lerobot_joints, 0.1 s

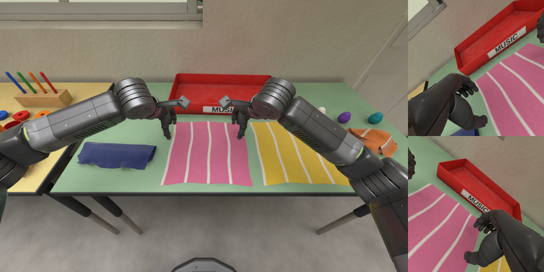R joints 69 33 -54 107 43 -90 54, 552 -116 105, 0 7 -100, 100 7 0, 57, tips 15 11 125, 21 83 126, 4 83 126, -13 83 122, -28 85 109. L joints 84 39 -74 107 51 -80 64, 551 116 104, 0 -7 -100, -100 6 0, 57, tips 15 -11 125, 21 -82 126, 4 -83 126, -12 -83 122, -28 -86 110. Torso joints 206. Base. Head 0 40. Camera 142 0 512, 68 0 -74, 0 -100 0
{"right_j1.pos": 69.4, "right_j2.pos": 33.3, "right_j3.pos": -53.9, "right_j4.pos": 107.2, "right_j5.pos": 42.6, "right_j6.pos": -89.9, "right_j7.pos": 53.5, "right_grip.pos": 59, "right_thumb_x.pos": 15.4, "right_thumb_y.pos": 10.8, "right_thumb_z.pos": 124.7, "right_index_x.pos": 21.3, "right_index_y.pos": 82.5, "right_index_z.pos": 125.5, "right_middle_x.pos": 4.0, "right_middle_y.pos": 82.6, "right_middle_z.pos": 125.7, "right_ring_x.pos": -12.8, "right_ring_y.pos": 83.1, "right_ring_z.pos": 121.8, "right_little_x.pos": -27.7, "right_little_y.pos": 85.5, "right_little_z.pos": 108.7, "left_j1.pos": 84.1, "left_j2.pos": 39.1, "left_j3.pos": -73.5, "left_j4.pos": 107.3, "left_j5.pos": 51.0, "left_j6.pos": -79.9, "left_j7.pos": 63.8, "left_grip.pos": 59, "left_thumb_x.pos": 14.6, "left_thumb_y.pos": -11.2, "left_thumb_z.pos": 124.8, "left_index_x.pos": 21.0, "left_index_y.pos": -82.4, "left_index_z.pos": 125.5, "left_middle_x.pos": 3.8, "left_middle_y.pos": -83.2, "left_middle_z.pos": 125.6, "left_ring_x.pos": -12.4, "left_ring_y.pos": -83.5, "left_ring_z.pos": 121.6, "left_little_x.pos": -27.9, "left_little_y.pos": -85.9, "left_little_z.pos": 109.6, "t1.pos": 206.2, "forward.pos": 0.0, "left.pos": 0.0, "turn_left.pos": 0.0, "pan.pos": 0.0, "tilt.pos": 40.0}

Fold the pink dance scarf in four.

{"right_j1.pos": 65.7, "right_j2.pos": 35.1, "right_j3.pos": -54.9, "right_j4.pos": 109.1, "right_j5.pos": 39.2, "right_j6.pos": -88.2, "right_j7.pos": 55.4, "right_grip.pos": 59, "right_thumb_x.pos": 15.5, "right_thumb_y.pos": 10.5, "right_thumb_z.pos": 124.7, "right_index_x.pos": 21.3, "right_index_y.pos": 82.4, "right_index_z.pos": 125.5, "right_middle_x.pos": 4.1, "right_middle_y.pos": 82.7, "right_middle_z.pos": 125.7, "right_ring_x.pos": -12.8, "right_ring_y.pos": 83.2, "right_ring_z.pos": 121.8, "right_little_x.pos": -27.7, "right_little_y.pos": 85.5, "right_little_z.pos": 108.7, "left_j1.pos": 81.2, "left_j2.pos": 37.8, "left_j3.pos": -75.2, "left_j4.pos": 107.7, "left_j5.pos": 46.5, "left_j6.pos": -79.3, "left_j7.pos": 66.7, "left_grip.pos": 59, "left_thumb_x.pos": 14.7, "left_thumb_y.pos": -11.9, "left_thumb_z.pos": 124.7, "left_index_x.pos": 20.9, "left_index_y.pos": -82.6, "left_index_z.pos": 125.6, "left_middle_x.pos": 3.8, "left_middle_y.pos": -83.4, "left_middle_z.pos": 125.6, "left_ring_x.pos": -12.3, "left_ring_y.pos": -83.8, "left_ring_z.pos": 121.5, "left_little_x.pos": -27.8, "left_little_y.pos": -85.8, "left_little_z.pos": 109.6, "t1.pos": 206.1, "forward.pos": 0.0, "left.pos": 0.2, "turn_left.pos": 0.0, "pan.pos": 0.1, "tilt.pos": 40.0}
